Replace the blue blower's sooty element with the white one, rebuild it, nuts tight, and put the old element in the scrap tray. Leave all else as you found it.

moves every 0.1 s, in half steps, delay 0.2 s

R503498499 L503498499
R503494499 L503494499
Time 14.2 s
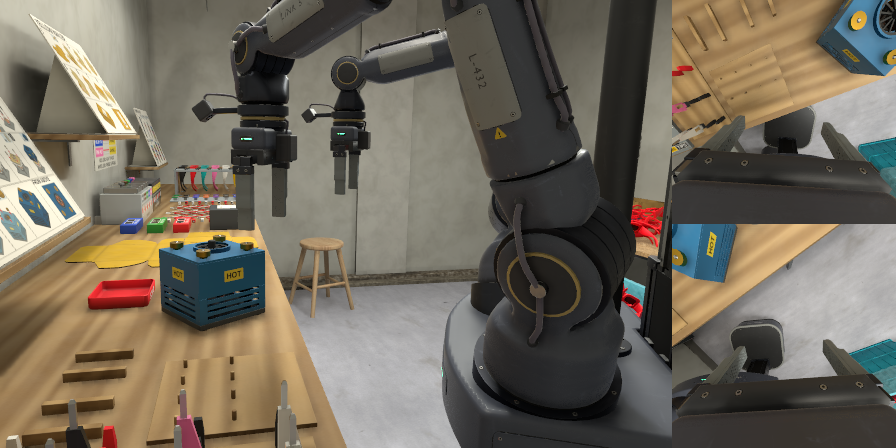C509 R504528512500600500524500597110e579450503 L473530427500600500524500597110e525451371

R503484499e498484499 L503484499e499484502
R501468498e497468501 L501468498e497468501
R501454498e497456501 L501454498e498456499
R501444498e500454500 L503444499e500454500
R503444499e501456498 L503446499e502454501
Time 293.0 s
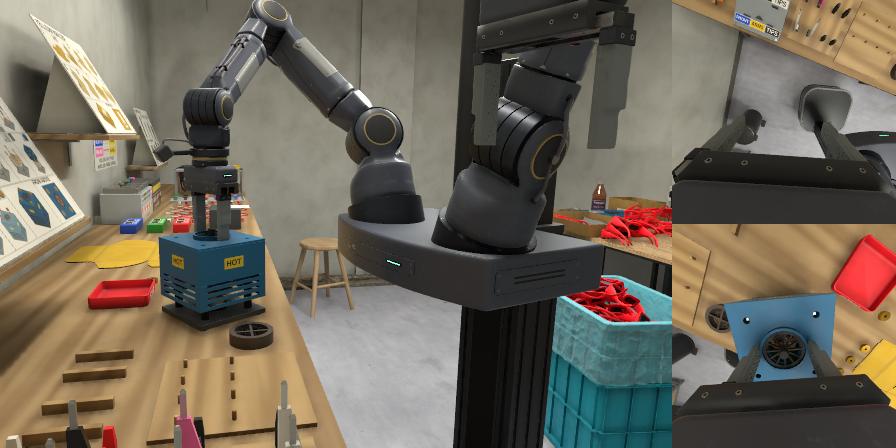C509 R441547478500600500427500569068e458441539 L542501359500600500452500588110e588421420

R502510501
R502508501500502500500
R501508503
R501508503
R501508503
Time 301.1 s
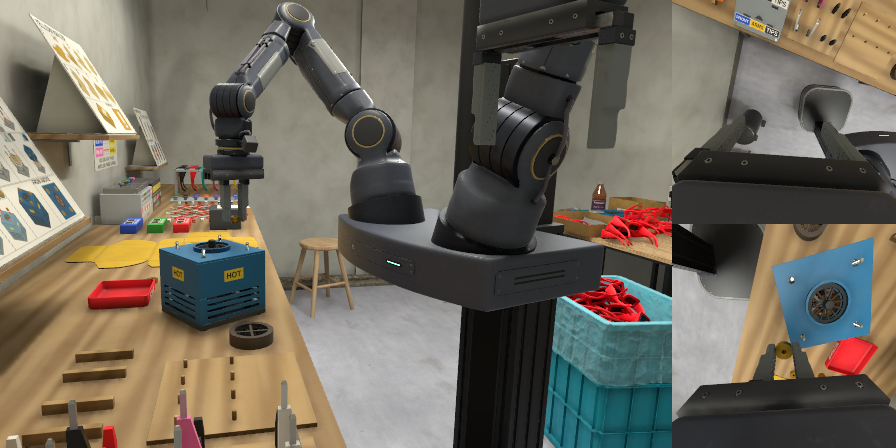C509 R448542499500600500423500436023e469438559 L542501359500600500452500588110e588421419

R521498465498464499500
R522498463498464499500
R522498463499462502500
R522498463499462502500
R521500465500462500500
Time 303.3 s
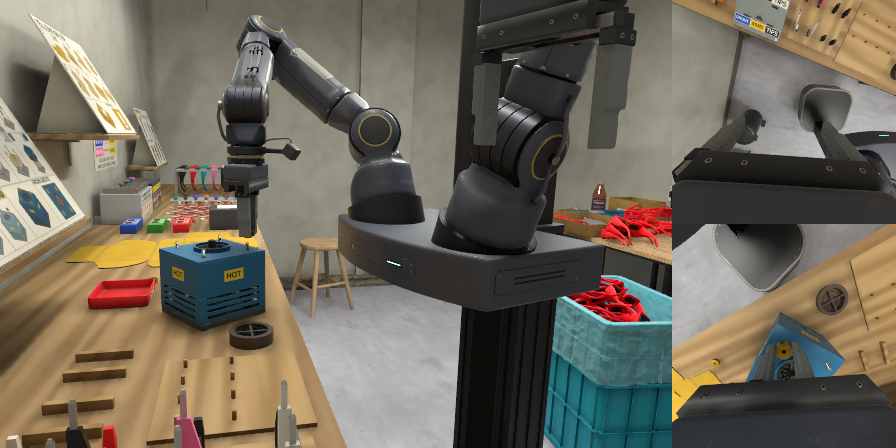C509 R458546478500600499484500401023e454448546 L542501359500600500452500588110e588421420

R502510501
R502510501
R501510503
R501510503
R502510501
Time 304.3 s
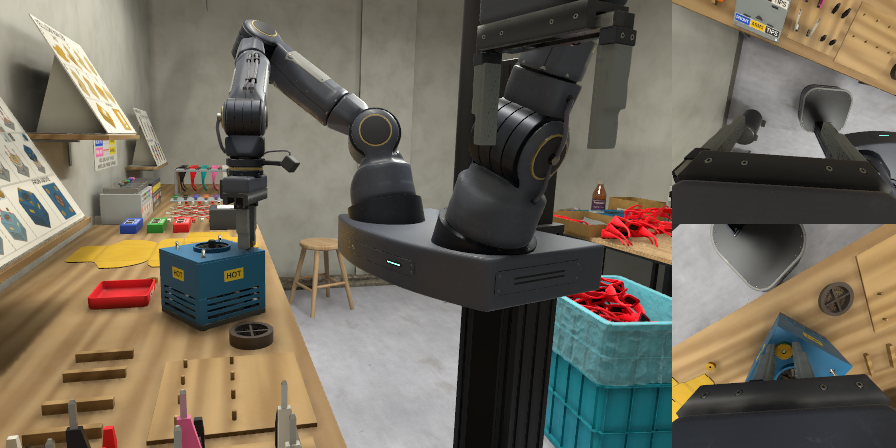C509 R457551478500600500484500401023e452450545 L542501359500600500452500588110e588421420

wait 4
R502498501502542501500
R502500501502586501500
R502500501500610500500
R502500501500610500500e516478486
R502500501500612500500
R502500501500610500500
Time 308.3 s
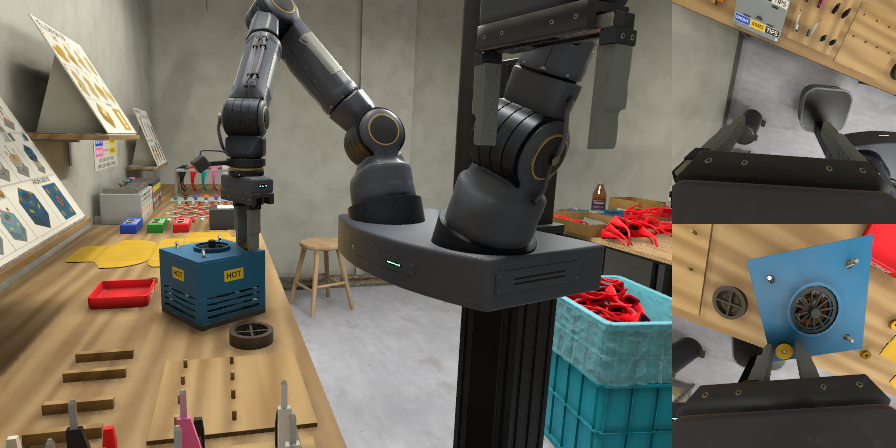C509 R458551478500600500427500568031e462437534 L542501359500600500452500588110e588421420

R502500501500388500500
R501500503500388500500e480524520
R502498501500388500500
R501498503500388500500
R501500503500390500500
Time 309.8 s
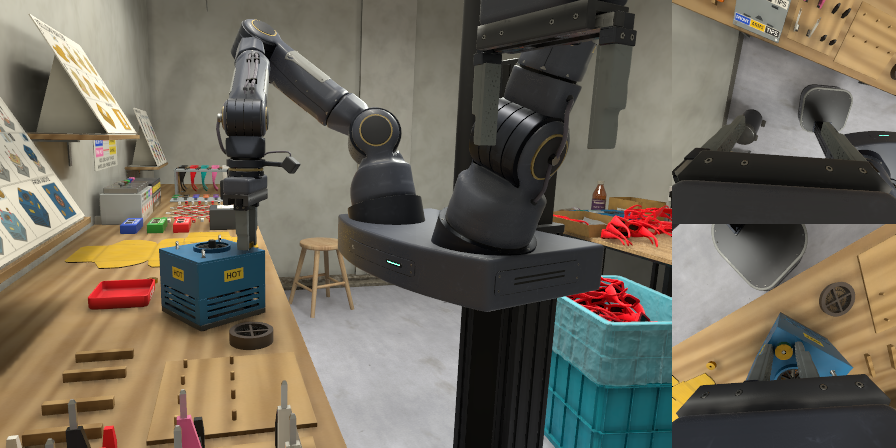C509 R457551478500600501484501401031e452450544 L542501359500600500452500588110e588421420

hold
hold
hold
R502500501502508501500
R502500501502544501500
R502500501500584500500e509484488
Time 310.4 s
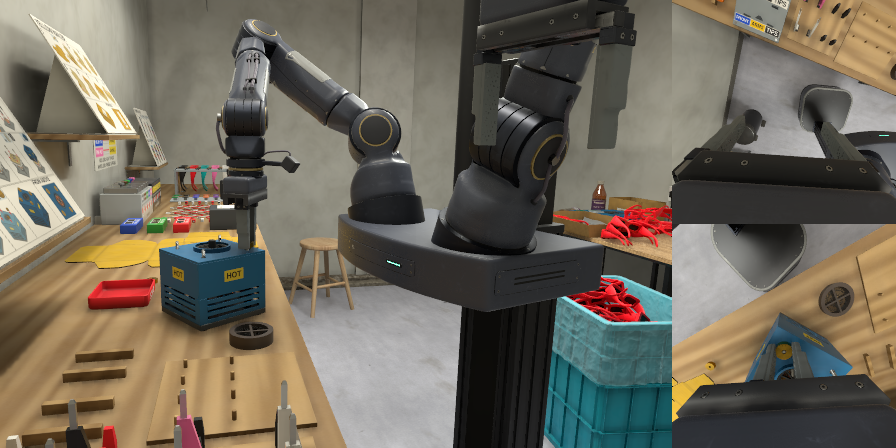C509 R457551478500600500484500401022e452450545 L542501359500600500452500588110e588421420

R502500501500606500500
R502500501500610500500
R502498501500610500500e516480485
R502498501500610500500
R502498501500610500500
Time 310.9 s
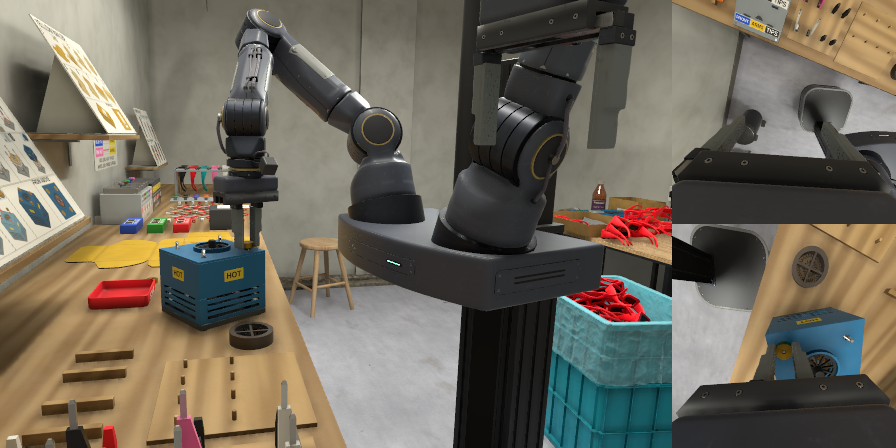C509 R457551478500600500419500442022e455446541 L542501359500600500452500588110e588421419

R502498501500612500500
R502498501500610500500e514482484
R502498501500610500500
R502498501500610500500
R502498501500612500500
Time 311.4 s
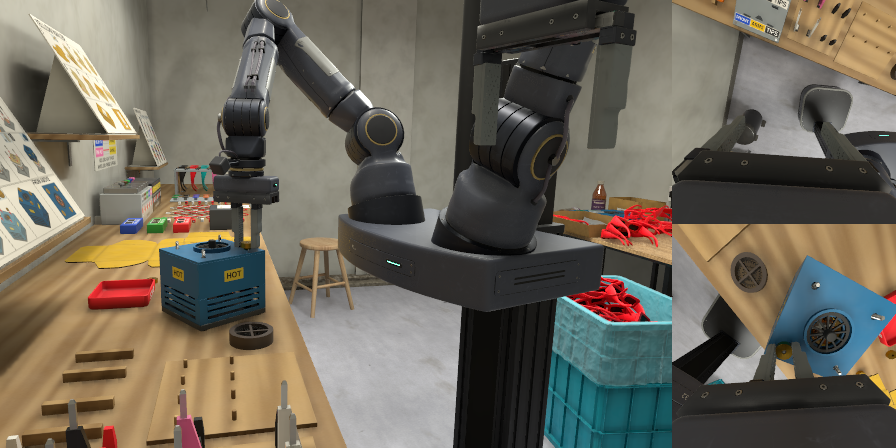C509 R457551478500600500406500534022e459440537 L542501359500600500452500588110e588421420

R502498501500612500500
R502498501500610500500e514486484
R502498501500610500500
R502498501500610500500
R502498501500612500500
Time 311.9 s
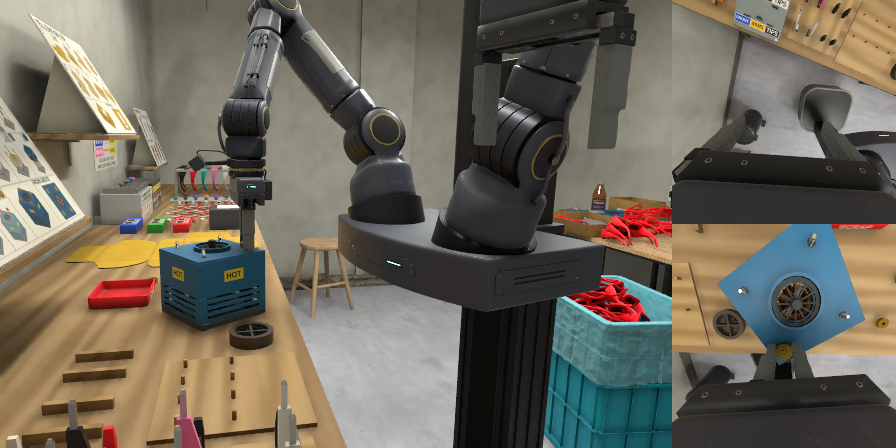C509 R457551478500600500476500597022e464436532 L542501359500600500452500588110e588421420

R502498501500610500500
R502498501500610500500
R502498501500604500500e514490484
R502498501500566500500
R502498501500528500500
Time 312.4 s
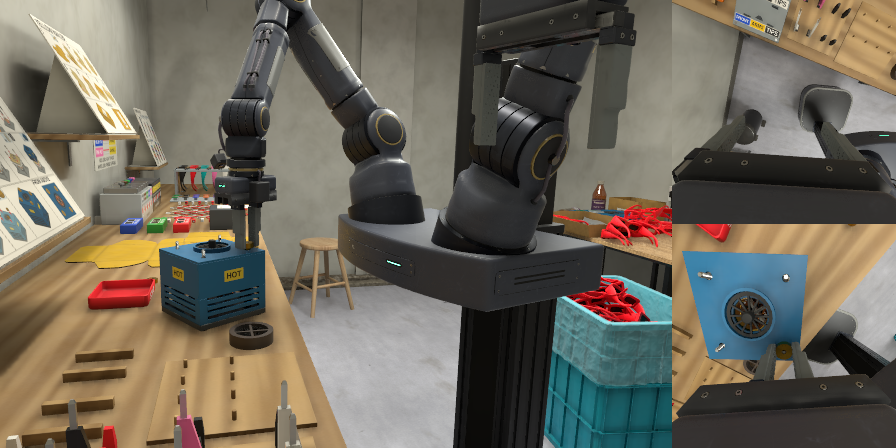C509 R457551478500600500567500574022e469432527 L542501359500600500452500588110e588421420

hold
hold
R502498501500500500510
R502498501500500500509
hold
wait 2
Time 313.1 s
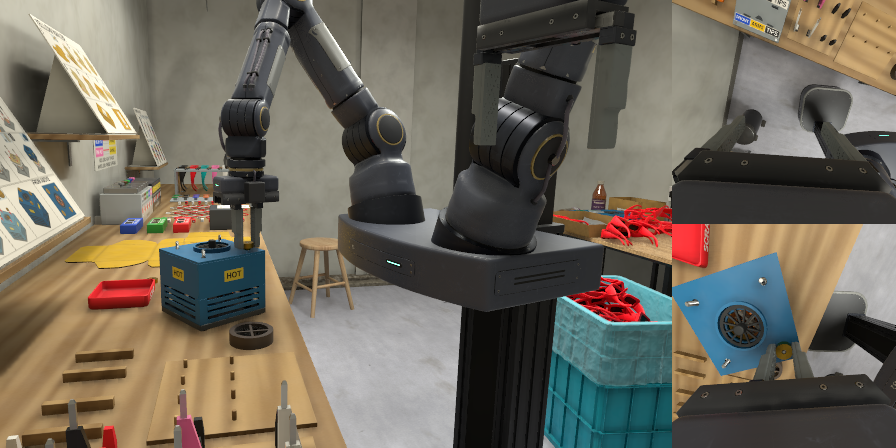C509 R457551478500600500581500558022e470431526 L542501359500600500452500588110e588421420

hold
R499500502500492500500
R501500503500456500500
R501498503500416500500
R501498503500394500500
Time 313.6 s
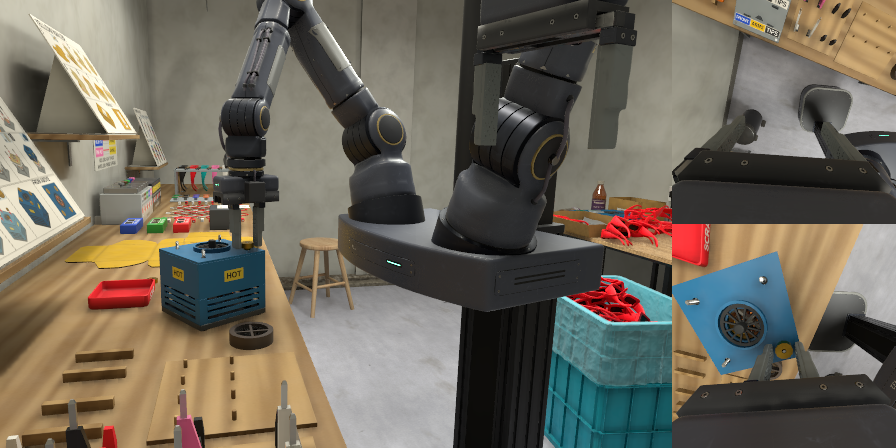C509 R457551478500600500580500560031e470431526 L542501359500600500452500588110e588421420

R501500503500392500500
R501500503500392500500e478518524
R501498503500390500500
R501498503500388500500
R502500501500388500500
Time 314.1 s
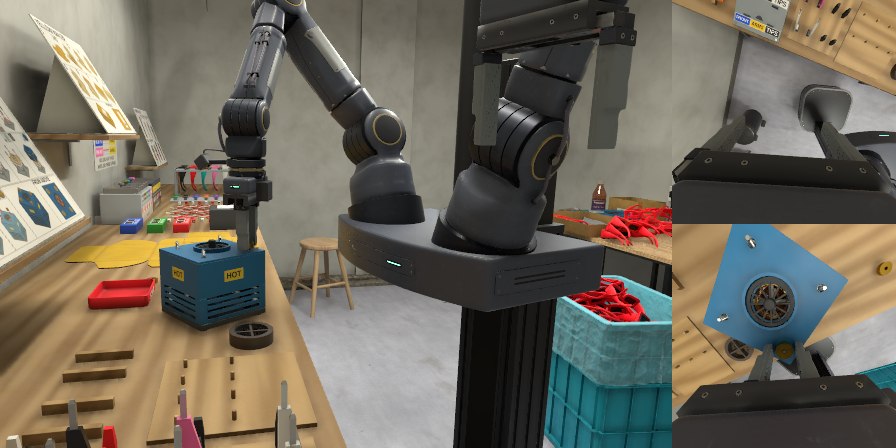C509 R458551478500600500507500600031e466434530 L542501359500600500452500588110e588421420

R502500501500388500500
R501500503500388500500e477520522
R501498503500388500500
R501500503500390500500
R500500500500388500500
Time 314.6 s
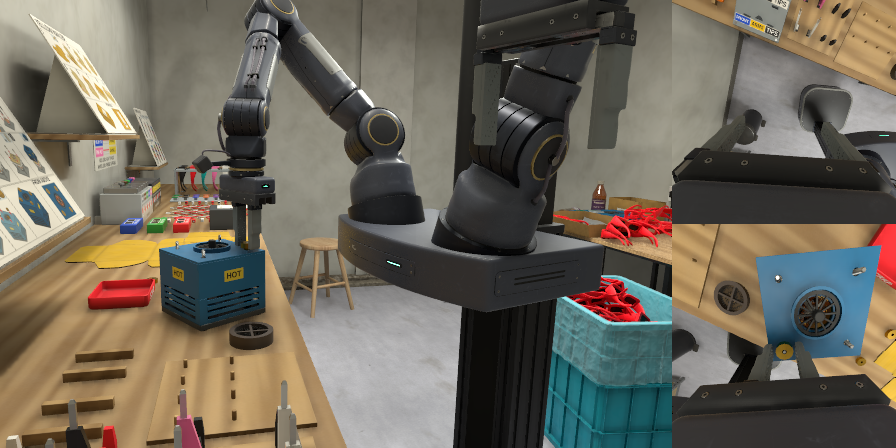C509 R458551478500600500421500561031e461438535 L542501359500600500452500588110e588421420

R500498500500388500500
R502498501500388500500e482526521
R501500503500390500500
R501500503500390500500
R502498501500390500500
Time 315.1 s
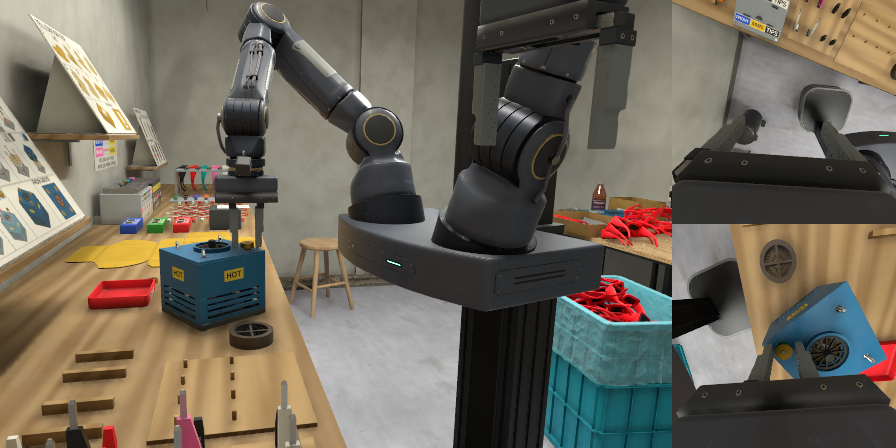C509 R457551478500600500405500467031e456444540 L542501359500600500452500588110e588421420

R502498501500392500500e481524517
R501500503500398500500
R501502503500434500500
hold
hold
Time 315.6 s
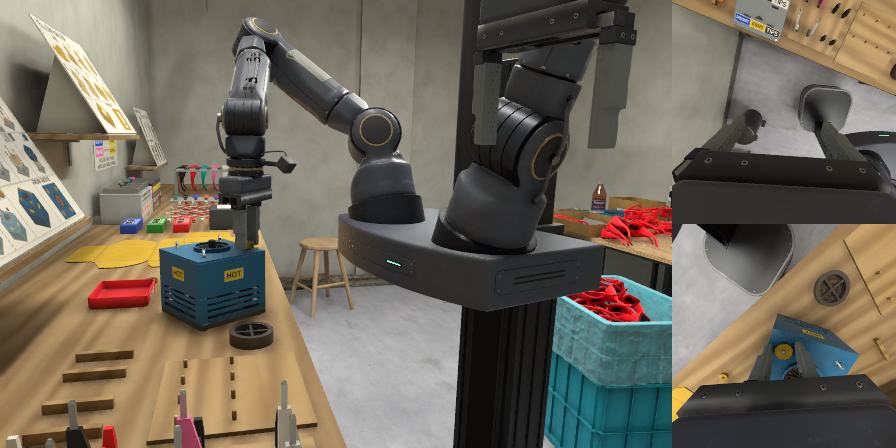C509 R457551478500600500473500404031e452450544 L542501359500600500452500588110e588421420

hold
R502498501500500500479
hold
hold
hold
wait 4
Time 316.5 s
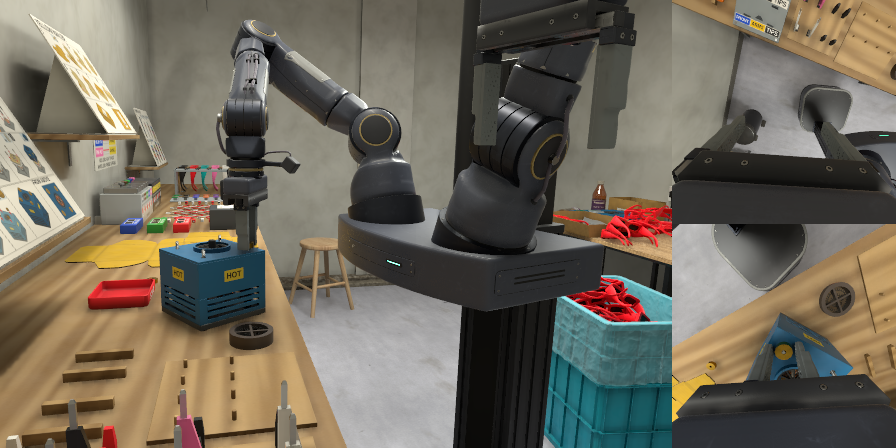C509 R458551478500600501484501401031e451451544 L542501359500600500452500588110e588421420

hold
hold
R500500500497524501500
R500500500497564501500
R499500502499596502500e514480490
R499500502500610500500
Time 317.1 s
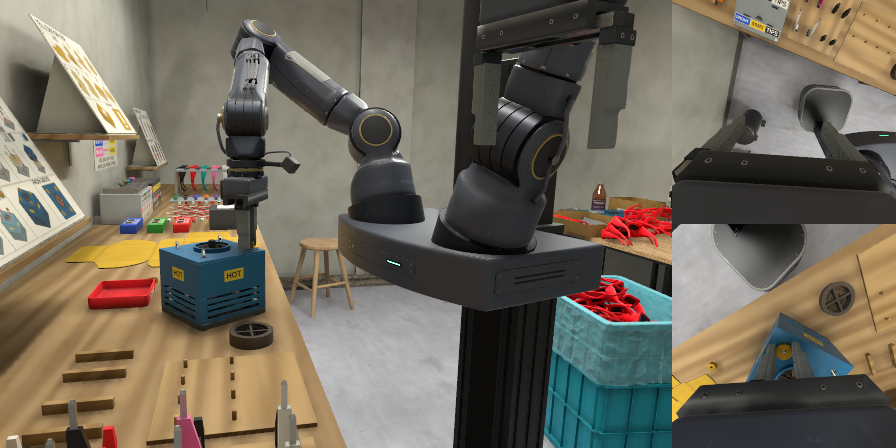C509 R458551478500600500479500402022e452450544 L542501359500600500452500588110e588421420

R499500502500614500500
R501498503499610502500
R501498503499612502500e516478485
R501498503500610500500
R501498503500610500500
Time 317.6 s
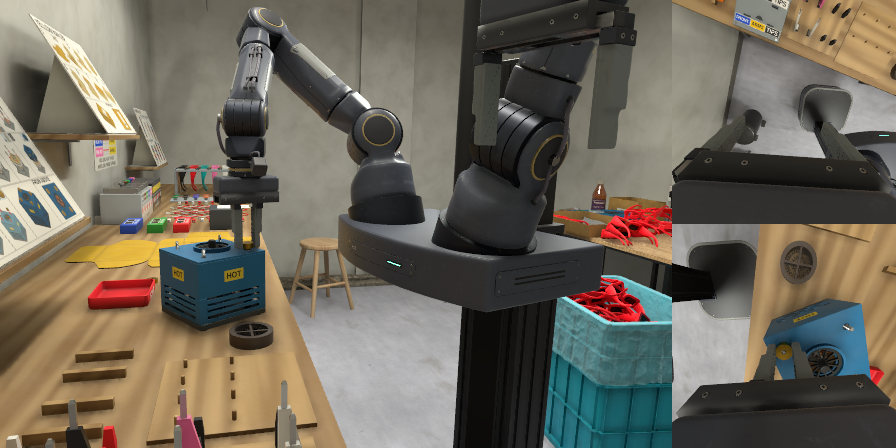C509 R457551478500600500409500458022e456444540 L542501359500600500452500588110e588421419

R501498503500610500500
R501498503500610500500
R501498503500614500500e517482483
R502498501500610500500
R502498501500610500500
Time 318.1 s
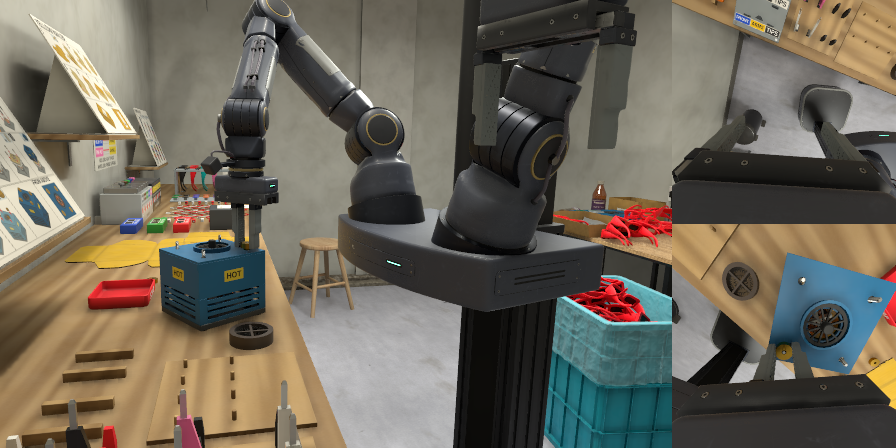C509 R457551478500600500414500552022e460439536 L542501359500600500452500588110e588421420

R502498501500610500500
R502498501500612500500e517486483
R502498501500610500500
R502498501500612500500
R502498501500610500500
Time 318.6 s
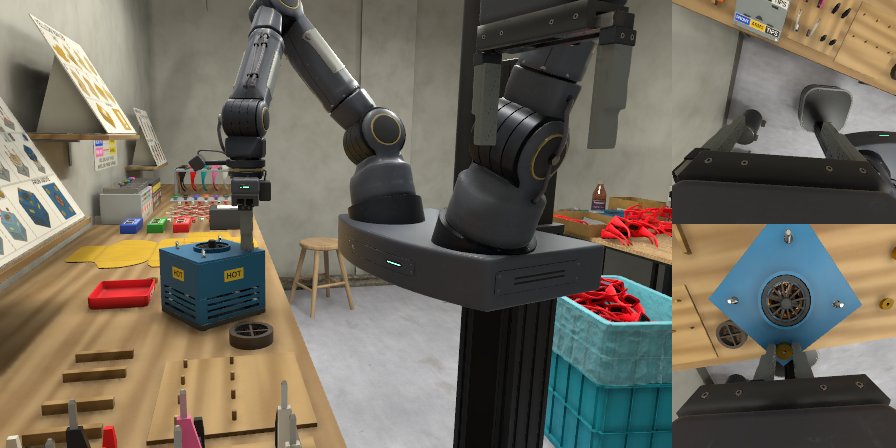C509 R457551478500600500495500600022e465435531 L542501359500600500452500588110e588421420

R502498501500610500500
R502498501500588500510e512490485
R502498501500546500509
hold
hold
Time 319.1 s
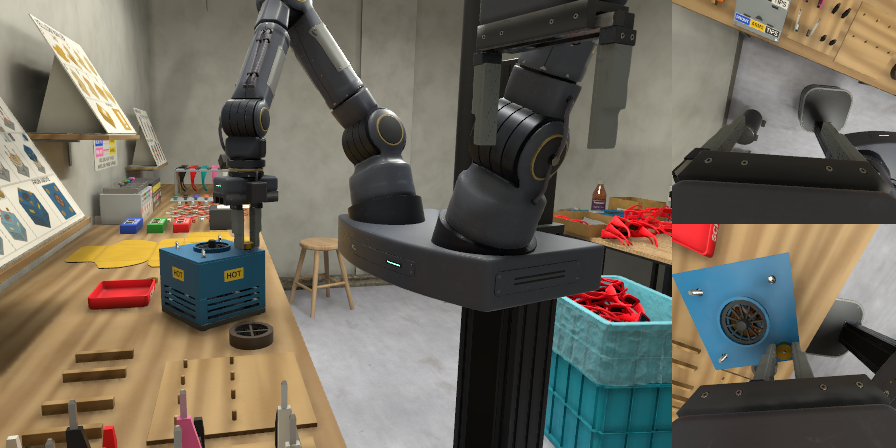C509 R457551479500600500577500563022e470431526 L542501359500600500452500588110e588421420

hold
hold
R501500503500476500500
R501500503500436500500
R501500503500402500500
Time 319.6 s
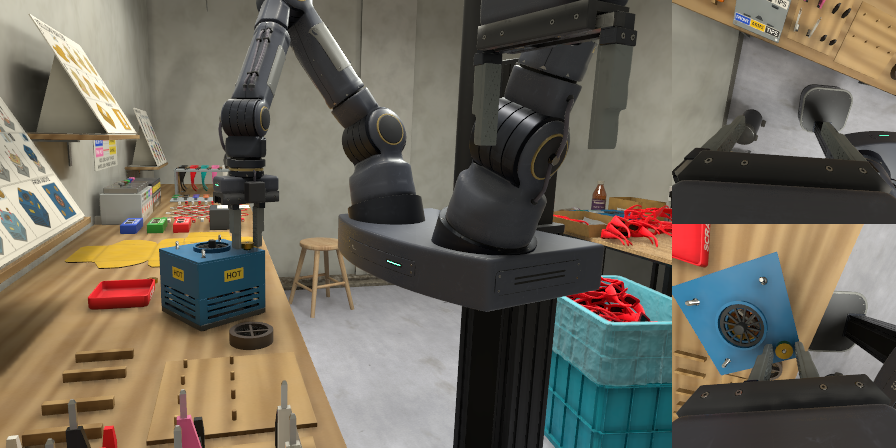C509 R457551478500600500581500559031e470431526 L542501359500600500452500588110e588421420

R501498503500392500500
R501498503500388500500e478518524
R501500503500390500500
R501500503500390500500
R502498501500390500500
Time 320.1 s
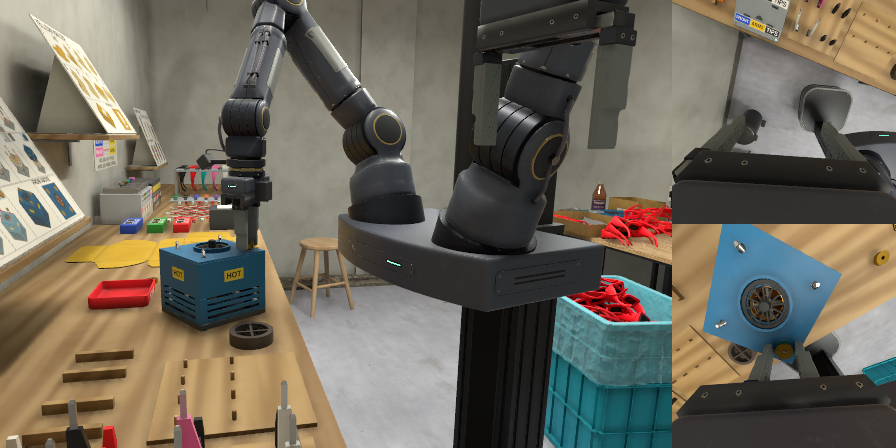C509 R458551478500600500516500599031e466434530 L542501359500600500452500588110e588421420

R502498501500388500500e480520520
R502500501500388500500
R499500502500390500500
R499500502500388500500
R501500503500388500500e481522518
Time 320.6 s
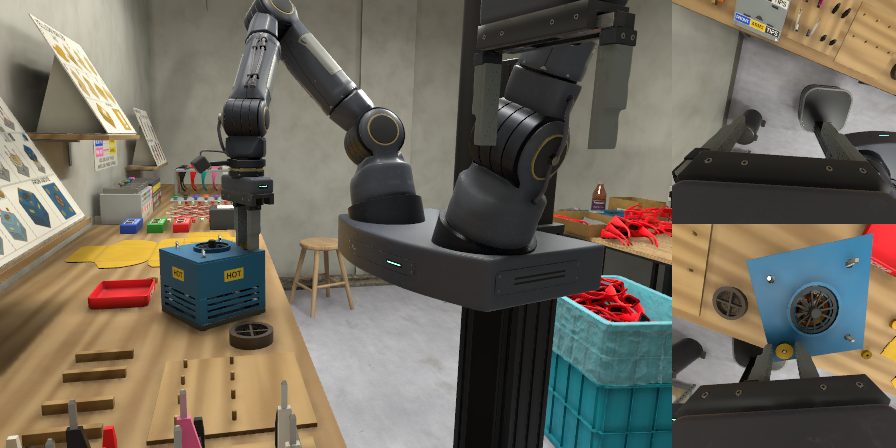C509 R458551478500600500427500569031e461438535 L542501359500600500452500588110e588421420

R501498503500388500500
R502498501500390500500
R502500501500390500500e481524517
R502500501499390502500
R501500503500390500500
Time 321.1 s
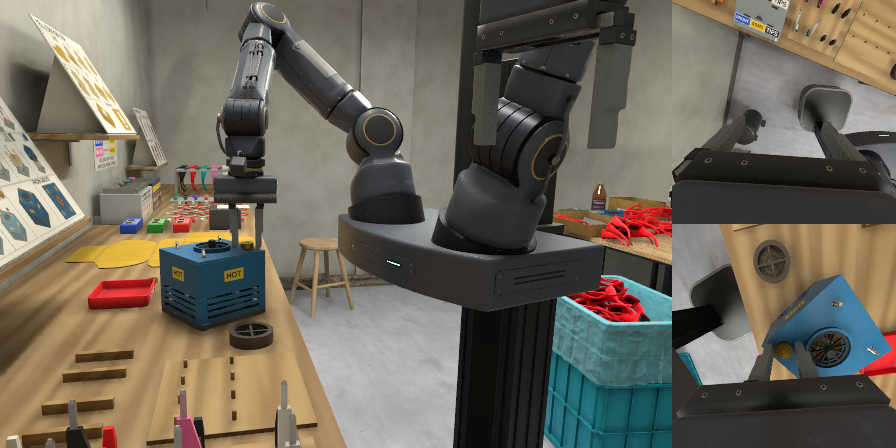C509 R457551478500600500403500477031e457443539 L542501359500600500452500588110e588421420

R502498501500388500500e483526517
R500498500500390500500
R501500503500414500500
R501500503500454500500
hold
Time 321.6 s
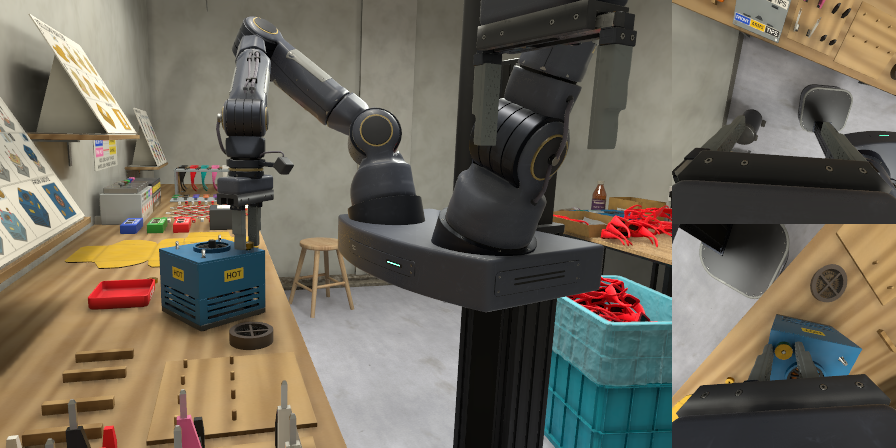C509 R457551478500600500456500410031e452450544 L542501359500600500452500588110e588421420

hold
R502498501500500500479
hold
hold
hold
hold
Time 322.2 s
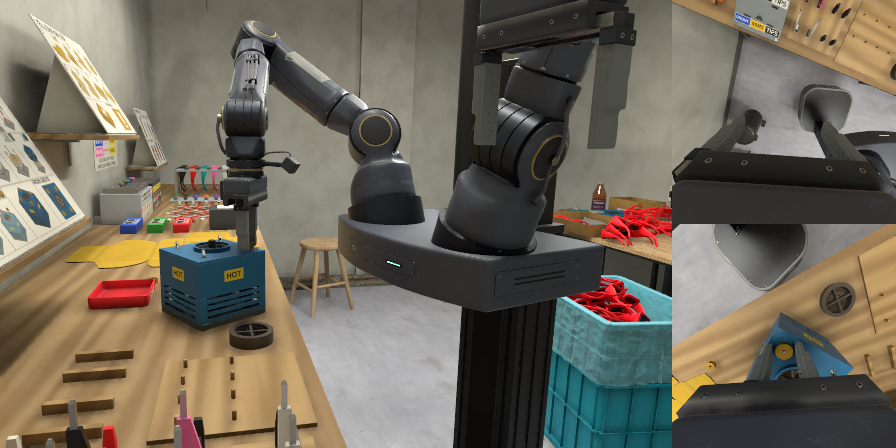C509 R457551478500600501485501401031e452451544 L542501359500600500452500588110e588421420

hold
R502500501499508502500
R502500501499544502500
R502500501500584500500e508484490
R502500501498606499500
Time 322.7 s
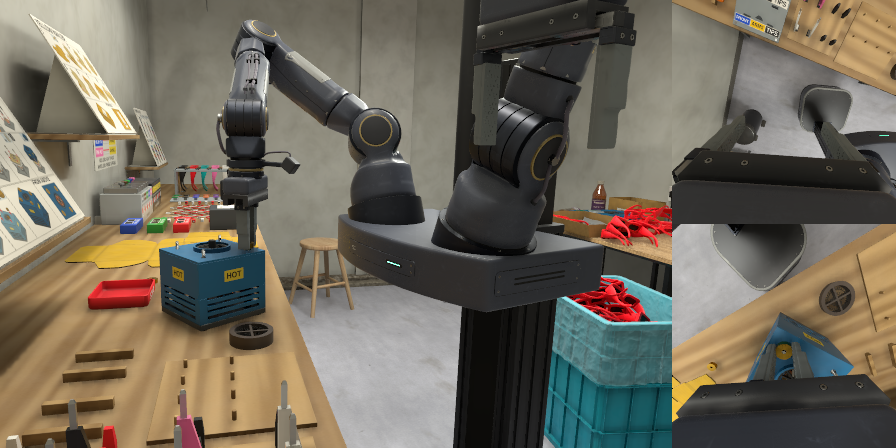C509 R457551478500600500480500402022e452451544 L542501359500600500452500588110e588421420

R502500501498610499500
R502500501500610500500
R502500501500610500500e514480486
R502500501500612500500
R502500501500612500500
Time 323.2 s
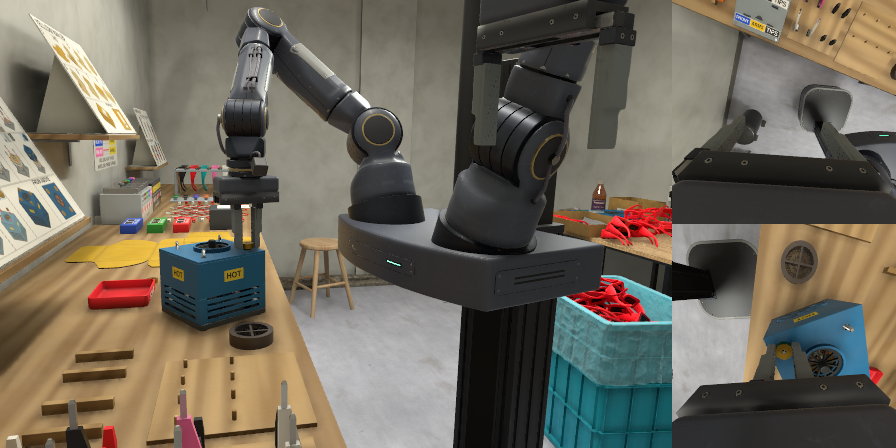C509 R457551478500600500410500457022e455445541 L542501359500600500452500588110e588421420

R502500501500612500500
R502500501500612500500e516482485
R502500501500610500500
R502500501500610500500
R502500501500612500500
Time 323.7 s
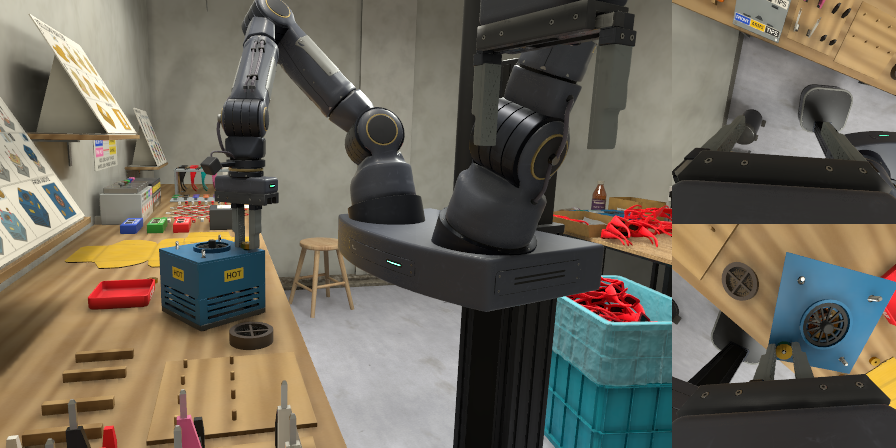C509 R457551478500600500414500551022e460440536 L542501359500600500452500588110e588421419

R502500501500610500500e515484482
R502500501500610500500
R502498501500610500500
R502498501500610500500
R502498501500610500500e515488482
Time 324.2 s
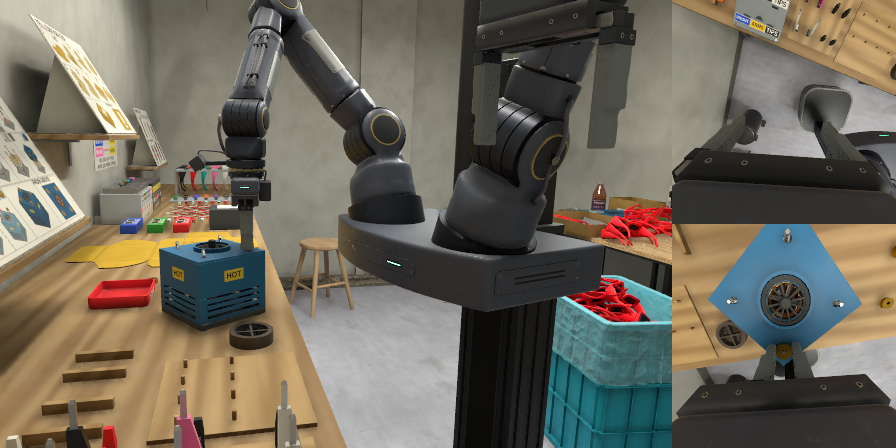C509 R457551478500600500496500600022e464435531 L542501359500600500452500588110e588421419

R502498501500612500500
R502498501500604500510
R502498501500568500509
R502498501500526500500
hold
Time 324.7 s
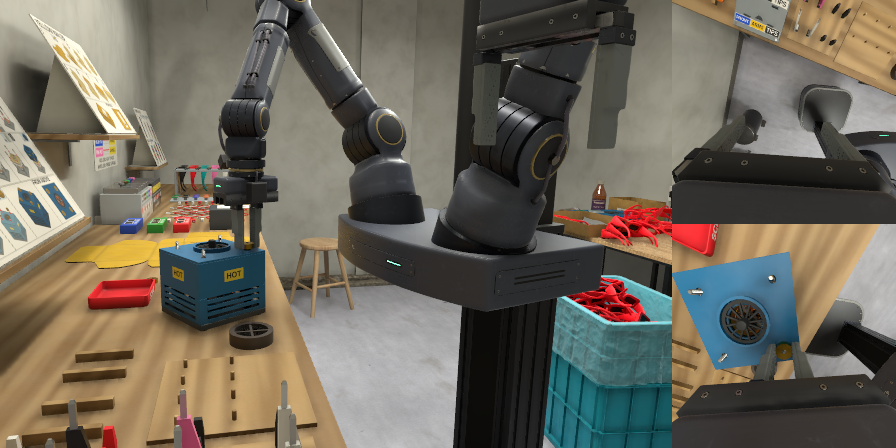C509 R457551478500600500578500563022e469431526 L542501359500600500452500588110e588421419

R502498501500500500500
hold
R501500503500492500500
R501500503500456500500
R501500503500416500500
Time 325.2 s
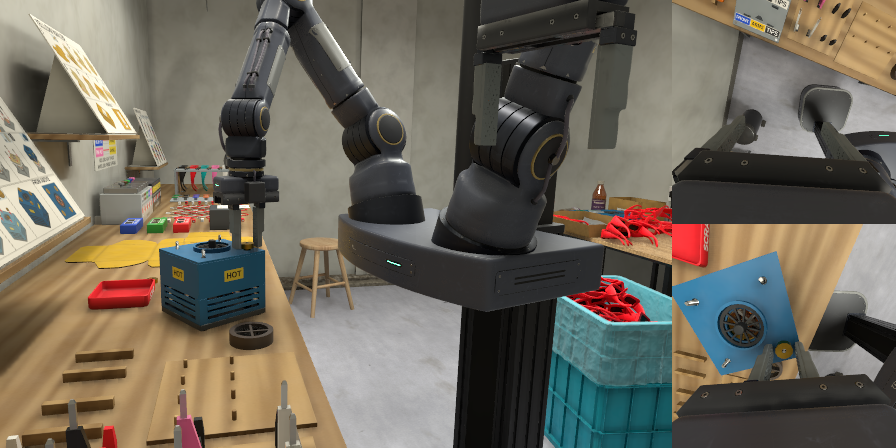C509 R458551478500600500581500559031e470431525 L542501359500600500452500588110e588421420

R501500503500394500500e478516524
R501500503500390500500
R499498502500388500500
R499498502500390500500
R502500501500390500500e480518520
